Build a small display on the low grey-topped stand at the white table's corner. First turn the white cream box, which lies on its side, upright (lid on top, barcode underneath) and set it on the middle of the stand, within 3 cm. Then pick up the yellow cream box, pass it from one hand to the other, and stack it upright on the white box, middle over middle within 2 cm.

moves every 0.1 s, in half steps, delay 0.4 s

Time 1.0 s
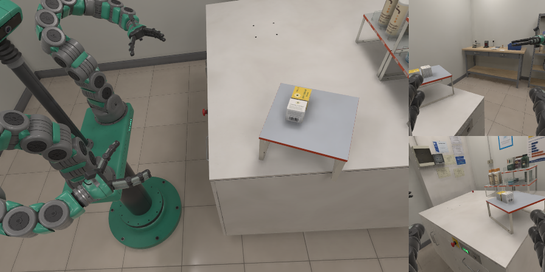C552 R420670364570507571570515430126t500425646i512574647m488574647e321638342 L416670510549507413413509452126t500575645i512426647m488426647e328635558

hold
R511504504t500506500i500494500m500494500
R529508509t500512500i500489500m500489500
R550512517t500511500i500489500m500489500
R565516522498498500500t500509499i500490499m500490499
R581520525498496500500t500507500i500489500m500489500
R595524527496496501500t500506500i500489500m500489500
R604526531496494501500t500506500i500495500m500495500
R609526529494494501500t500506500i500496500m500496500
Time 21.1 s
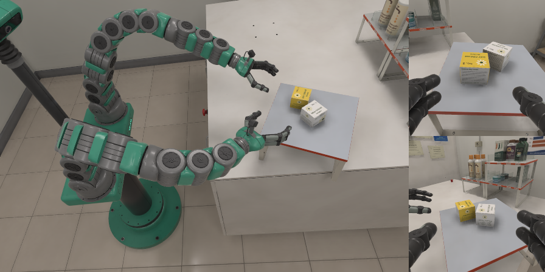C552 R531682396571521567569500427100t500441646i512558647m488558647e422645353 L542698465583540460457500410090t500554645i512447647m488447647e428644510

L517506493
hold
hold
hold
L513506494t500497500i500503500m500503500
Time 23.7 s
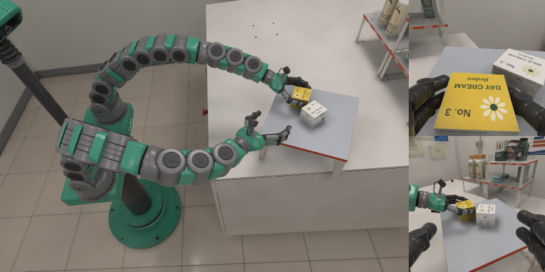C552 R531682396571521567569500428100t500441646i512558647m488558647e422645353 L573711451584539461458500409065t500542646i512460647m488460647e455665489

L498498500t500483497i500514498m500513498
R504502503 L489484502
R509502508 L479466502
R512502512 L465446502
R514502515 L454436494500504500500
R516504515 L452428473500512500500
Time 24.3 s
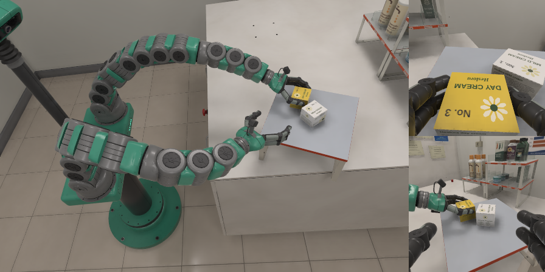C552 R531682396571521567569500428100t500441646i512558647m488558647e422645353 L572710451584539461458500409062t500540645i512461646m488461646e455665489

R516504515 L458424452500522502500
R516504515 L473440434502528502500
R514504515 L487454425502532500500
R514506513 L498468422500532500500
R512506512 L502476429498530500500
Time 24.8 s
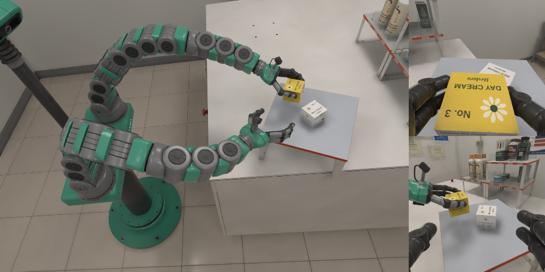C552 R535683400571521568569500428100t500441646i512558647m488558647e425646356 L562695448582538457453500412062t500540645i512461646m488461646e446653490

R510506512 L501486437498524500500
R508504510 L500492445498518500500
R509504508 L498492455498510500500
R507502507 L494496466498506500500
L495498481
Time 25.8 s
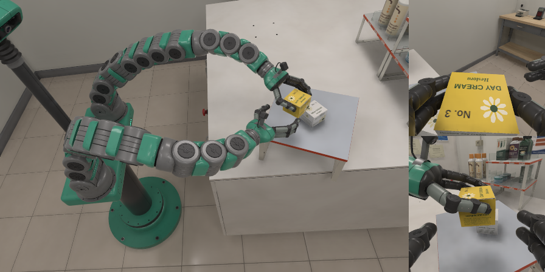C552 R540684405571521568569500428100t500441646i512558647m488558647e431648360 L558684420564539434428500431062t500540645i512461646m488461646e453658484

R540512538t500512500i500488500m500489500
R544510540i500488500m500489500
R542510540t500504500i500488500m500488500
R536510537t500504500i500488500m500488500
R528510527t500506500i500488500m500488500
R520506522t500507500i500501500m500501500
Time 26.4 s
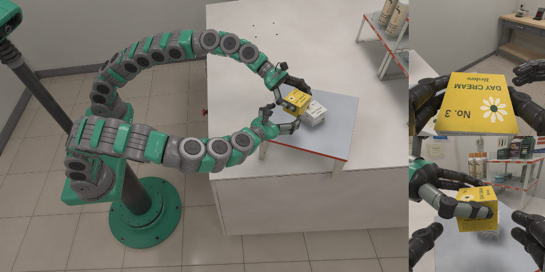C552 R545686409570521568569500428081t500451646i512549647m488549647e436651364 L558684420564539433428500431062t500540645i512461646m488461646e453658484

Rt500509500i500502500m500503500
R505498507t500504499i500495499m500495499
R502496500t500507499i500487498m500486498
Rt500512498i500482497m500482497
Ri500485498m500485498
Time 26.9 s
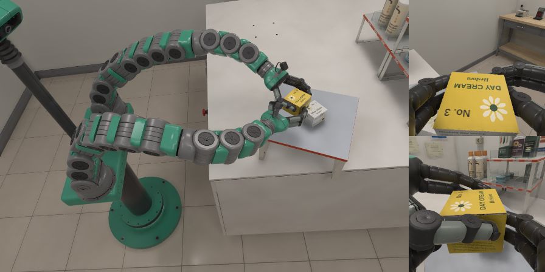C552 R553688417570521568569500428063t500457646i512537647m488537647e444655371 L559684420564539434428500431062t500540645i512461646m488461646e453658485

Rt500515498i500485498m500485498
Rt500515498i500486498
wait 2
Lt500492499i500507499m500507499
L500500500t500499500i500501500m500501500
Lt500501500i500499500m500499500
Lt500501500i500499500m500499500
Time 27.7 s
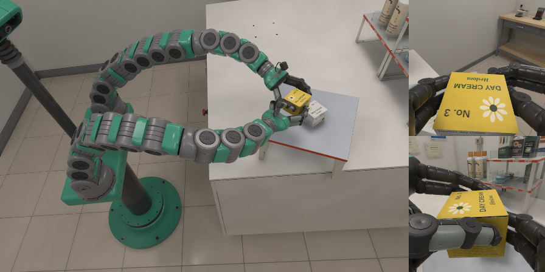C552 R554688418571521567569500428059t500459645i512536646m488536647e444655372 L558684420564539433428500431062t500540645i512461646m488461646e453658485

Lt500502500i500498500m500498500
L498500502t500503500i500498500m500498500
L490494510t500509500i500492500m500492500
L478486522t500513500i500487500m500487500
L465480538t500514500i500486500m500486500
L457476547
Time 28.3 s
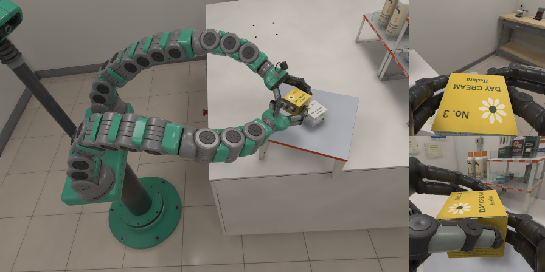C552 R554688418571521567569500428059t500459645i512535646m488535647e444655372 L558684420564539433428500431068t500543645i512458646m488458646e453658485

L451476560
R502500500 L445470569504500503500
R515500507500502500500 L446478574509496508500
R530500515500506500500 L451478572514492515500
R546504524500512500500 L460484566519488520500
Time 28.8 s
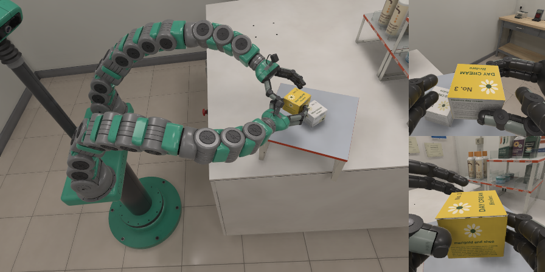C552 R554688418571521568569500428059t500459645i512535646m488535647e444655372 L551679429564538433428500431098t500558645i512443647m488443646e446649489

R554510526500518500500 L465484559520484522500
R556514526502520500500 L474492552520484522500
R552516526502520498500 L477496549517486521500
R545520522500518498500 L481498547515488519500
R535526518500516500500 L482498542513488517500
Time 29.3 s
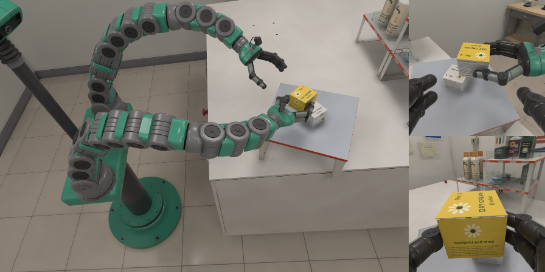C552 R561688422574521564565500424059t500459645i512535646m488535647e448657377 L538674447564550442433500426100t500559645i512442647m488442646e432634497

R523528510 L485498538510490514500
R511528506500506500500 L485502536506494511500
R504520503 L488502532505498507500
L492500525
L494500513502500502500
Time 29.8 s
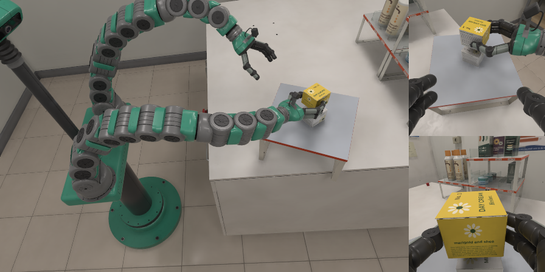C552 R573693427582521553554500416059t500459645i512535646m488535647e454662388 L532673459561567458443501418100t500559645i512442647m488442646e427629496

L497500506
hold
hold
R500510498 L500500500
R501520494
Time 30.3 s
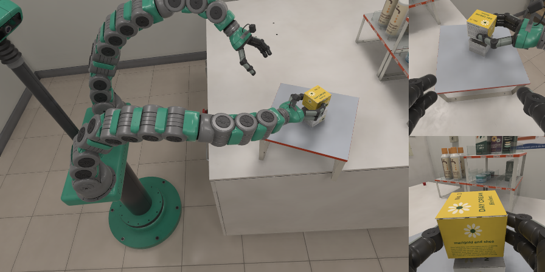C552 R574697427583521551553500415059t500459645i512535646m488535647e455665390 L530674465559571461445500417100t500559645i512442647m488442646e426627499

R501524494
R501518496
hold
R500502500
hold
hold
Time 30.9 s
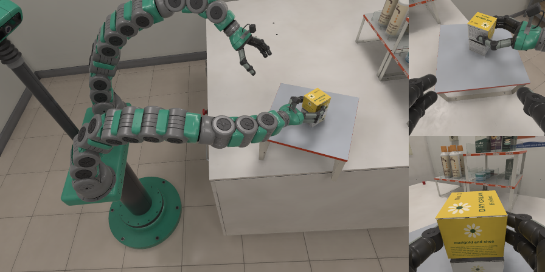C552 R574700427583521551553500415059t500459645i512535646m488535647e455667389 L530674465559571461445500417100t500559645i512442647m488442646e426628499

Rt500512499i500491499m500490499
R500502500t500504500i500497500m500497500
Rt500499500i500501500m500501500
Rt500499500i500501500m500501500
Rt500499500i500502500m500502500
R498500500t500498500i500502500m500502500
R485496491t500495500i500507500m500507500
R469492480t500489500i500513500m500513500
R453486469t500485500i500517500m500517500
R440480461t500486500i500517500m500517500
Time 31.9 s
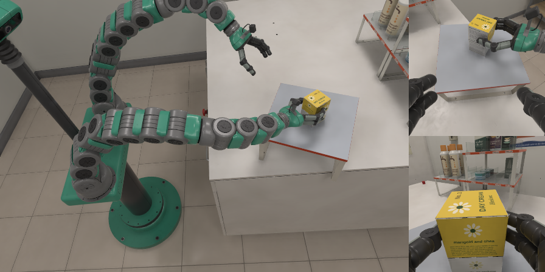C552 R574701426583521551552500415064t500456646i512538647m488538647e456668389 L530674465559571461445500417100t500559645i512442647m488442646e426628499

R428474457497500506500
R425470452494498511500t500497499
R429468455491498515500
R436470458489498516500e452420485
R445474466491498517500e460428499
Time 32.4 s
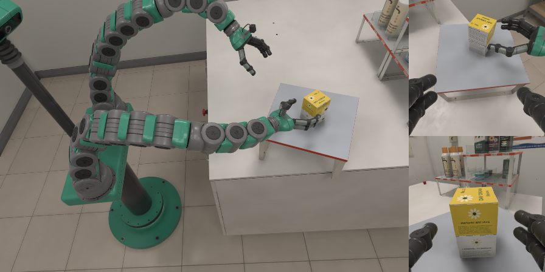C552 R563699420584521551552500414100t500440646i512557647m488557647e447663382 L530674465559571461444500417100t500559645i512442647m488442646e426628499

R453480467491498515500t500500501e465444502
R460482473494498509500e470460499
R467484478497498506500
R482492487
hold
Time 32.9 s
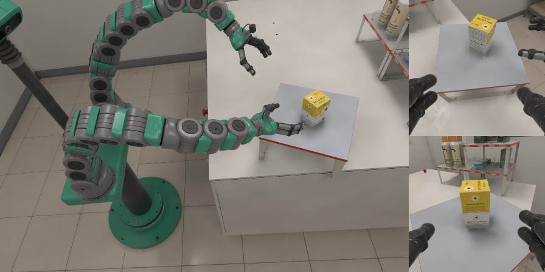C552 R546692410581534549552500414104t500438645i512560647m488560647e432645374 L530674465559571461445500417100t500559645i512442647m488442646e426628499

hold
hold
hold
hold
hold
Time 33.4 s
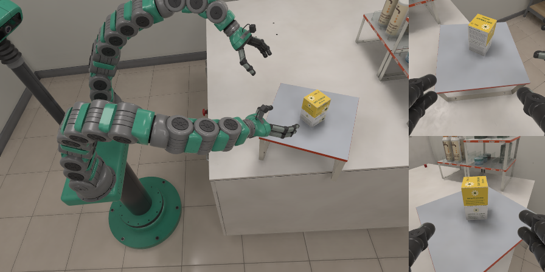C552 R541689406579537549552500415105t500438646i512560647m488560647e427639373 L530674465559571461445500417100t500559645i512442647m488442646e426628499

hold
hold
hold
hold
hold
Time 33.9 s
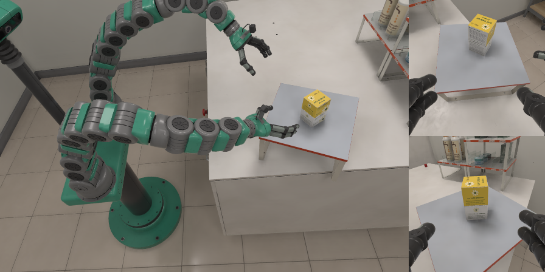C552 R541689406579538549553500415105t500438646i512560647m488560647e427639373 L530674465559571461445500417100t500559645i512442647m488442646e426628499

hold
hold
hold
hold
hold
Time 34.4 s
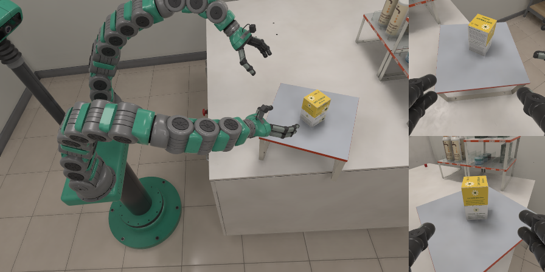C552 R541689406579538549553500415105t500438646i512560647m488560647e427639373 L530674465559571461445500417100t500559645i512442647m488442646e426628499

done
